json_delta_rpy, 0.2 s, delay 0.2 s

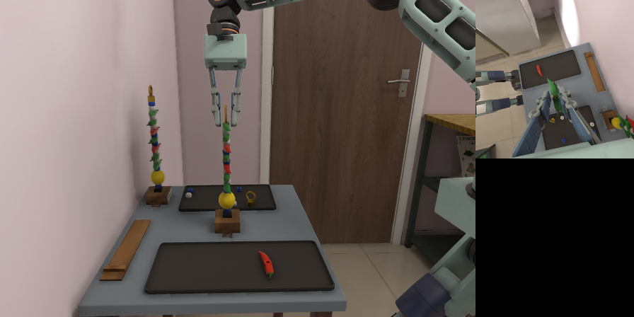R 543 -234 1033, 4 42 -91, 100 -9 0, 22. Camera 598 501 1170, -10 -95 -30, -99 11 0

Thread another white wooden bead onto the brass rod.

{"arm": {"position": {"x": -2.7, "y": -24.0, "z": 12.8}, "rotation": {"roll": 0.0, "pitch": 0.0, "yaw": -0.5}, "grip": 0.18}}
